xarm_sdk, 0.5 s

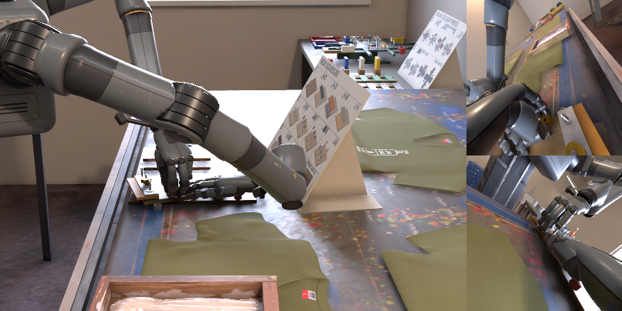R 480 -103 -24, -17 26 -95, -54 78 31, 29, tips 58 103 74, 33 143 96, 6 155 100, -22 144 97. L 379 -50 36, 0 1 -100, -17 99 1, 16, tips 17 -32 123, 25 -64 125, 6 -64 124, -13 -40 60. Base. Camera -84 -1615 657, 35 88 -32, 93 -37 0
right.set_servo_cartesian([480.0, -103.5, -23.9, 161.7, 0.2, -145.7])
right.set_gripper_position(257)
right.move_thumb(58.1, 103.3, 73.7)
right.move_index(33.4, 143.0, 96.0)
right.move_middle(5.6, 154.6, 99.7)
right.move_ring(-21.9, 144.3, 97.2)
left.set_servo_cartesian([379.0, -50.1, 35.8, 179.7, 0.1, -170.3])
left.set_gripper_position(140)
left.move_thumb(16.9, -31.6, 123.0)
left.move_index(25.0, -63.9, 124.6)
left.move_middle(5.6, -63.9, 124.5)
left.move_ring(-13.2, -40.1, 60.4)
base.move(0.0, 0.0, 0.0)

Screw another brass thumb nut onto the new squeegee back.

right.set_servo_cartesian([480.0, -103.3, -23.8, 161.7, 0.2, -145.7])
right.set_gripper_position(249)
right.move_thumb(58.7, 103.1, 73.7)
right.move_index(33.5, 142.8, 96.2)
right.move_middle(5.6, 152.7, 101.8)
right.move_ring(-22.0, 143.7, 96.7)
left.set_servo_cartesian([379.2, -50.2, 46.5, 179.6, 0.1, -170.3])
left.set_gripper_position(8)
left.move_thumb(18.8, -45.9, 118.8)
left.move_index(24.1, -56.1, 122.4)
left.move_middle(5.6, -56.2, 121.6)
left.move_ring(-13.3, -41.9, 56.4)
